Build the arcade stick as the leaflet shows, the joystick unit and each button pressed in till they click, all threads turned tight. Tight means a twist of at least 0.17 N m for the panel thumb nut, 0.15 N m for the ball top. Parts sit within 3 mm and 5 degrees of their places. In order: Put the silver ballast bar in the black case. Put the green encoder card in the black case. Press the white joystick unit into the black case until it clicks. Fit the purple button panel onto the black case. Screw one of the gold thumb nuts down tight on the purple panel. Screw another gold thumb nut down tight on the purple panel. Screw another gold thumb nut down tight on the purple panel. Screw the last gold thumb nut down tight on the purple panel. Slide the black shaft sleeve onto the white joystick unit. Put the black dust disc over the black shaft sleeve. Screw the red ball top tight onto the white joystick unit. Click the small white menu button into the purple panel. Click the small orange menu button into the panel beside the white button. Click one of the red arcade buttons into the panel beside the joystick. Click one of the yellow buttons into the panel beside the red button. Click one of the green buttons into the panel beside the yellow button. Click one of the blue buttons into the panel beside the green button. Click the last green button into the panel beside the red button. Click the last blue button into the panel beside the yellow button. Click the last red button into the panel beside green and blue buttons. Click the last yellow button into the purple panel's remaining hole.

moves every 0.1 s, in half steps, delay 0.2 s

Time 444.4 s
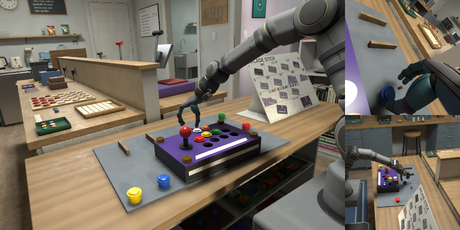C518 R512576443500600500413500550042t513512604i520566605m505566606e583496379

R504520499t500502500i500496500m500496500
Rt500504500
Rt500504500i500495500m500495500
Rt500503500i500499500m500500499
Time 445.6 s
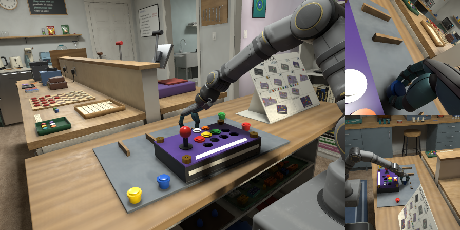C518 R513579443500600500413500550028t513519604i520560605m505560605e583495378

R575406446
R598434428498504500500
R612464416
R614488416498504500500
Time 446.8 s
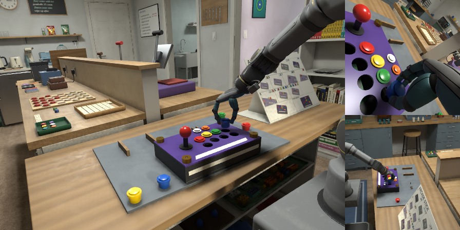C518 R541565422499600500415499552028t513519604i520560605m505560605e588483345

hold
R503510495
R501520496t501508499i499495499m500495499
R501530496t500503500i500498500m500498500
R502532498t500499500i500501500m500501500
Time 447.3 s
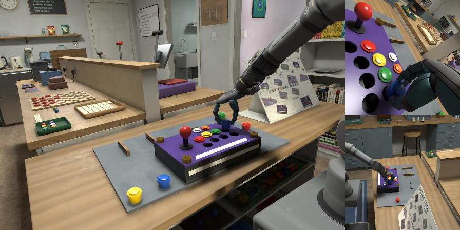C518 R541566422499600500415499552028t513519604i520560605m505560605e588483345

R504524497t500499500i500502500m500502500
Rt500499500i500502500m500502500
Rt500498500i500503500m500503500
hold
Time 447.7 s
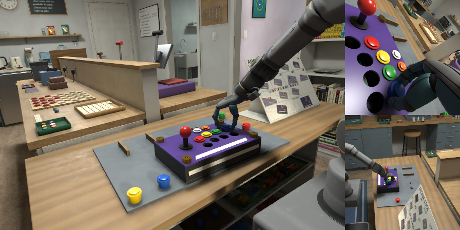C518 R541570422499600500415500552032t513517605i520561606m505562605e589483347

Ri500502500
hold
Rt500499500
hold
R504498499
R504488499
R504482499t500505500i500494500m500494500
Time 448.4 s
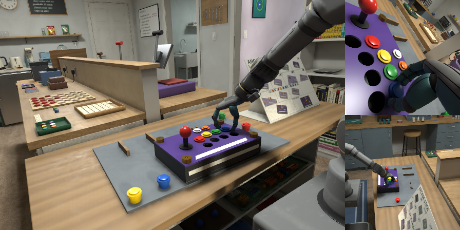C518 R541571421499600500415500552037t512515605i520564606m505564606e589483347

R504482499m500489500
Rt500505500i500494500m500494500
Rt500505500i500494500m500494500
R504500497t500504500
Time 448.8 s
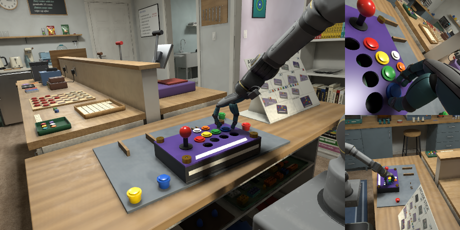C518 R541568422499600500415499552027t513519605i520559606m505557606e588483346

Rt500504500
Ri499497499m500498499
R502504500t501507498i499496498m500497498
R502510500t500501500i500499500m500500499
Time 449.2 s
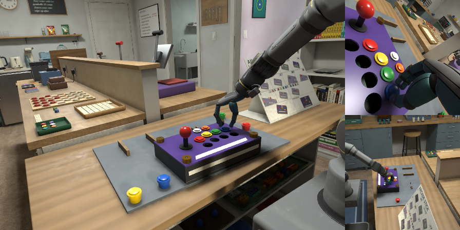C518 R541568421499600500415499552018t513523605i520554606m505554606e588483345

R504516499m500501500
R504520497t499498501i500502501m500502501
R504524497i500501500
R504524497
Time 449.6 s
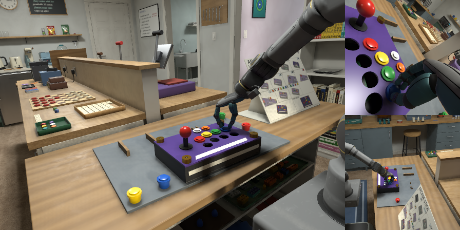C518 R541569422499600500415499552016t513525605i520553605m505553604e588483347

Rt500501500
hold
hold
hold
